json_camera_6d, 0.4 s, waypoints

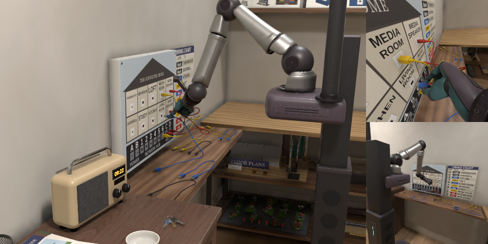R -50 -31 1882, -65 64 42, 34 -25 91, 2, tips 14 34 124, 16 58 126, 7 45 63, -10 43 55, -22 42 50. Base. Camera 624, 1 -97 -24
{"arm": {"position": [-0.050, -0.031, 1.882], "rotation": [-0.682, -0.730, 0.052, 0.337, -0.251, 0.907], "gripper": 0.002, "thumb": [0.014, 0.034, 0.124], "index": [0.016, 0.058, 0.126], "middle": [0.007, 0.045, 0.063], "ring": [-0.010, 0.043, 0.055], "little": [-0.022, 0.042, 0.050]}, "base": [0.000, 0.000, 0.000]}

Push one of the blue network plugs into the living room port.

{"arm": {"position": [-0.052, -0.031, 1.882], "rotation": [-0.682, -0.730, 0.051, 0.337, -0.251, 0.908], "gripper": 0.000, "thumb": [0.016, 0.049, 0.119], "index": [0.018, 0.041, 0.120], "middle": [0.007, 0.045, 0.063], "ring": [-0.010, 0.043, 0.055], "little": [-0.022, 0.042, 0.050]}, "base": [0.000, 0.000, 0.000]}
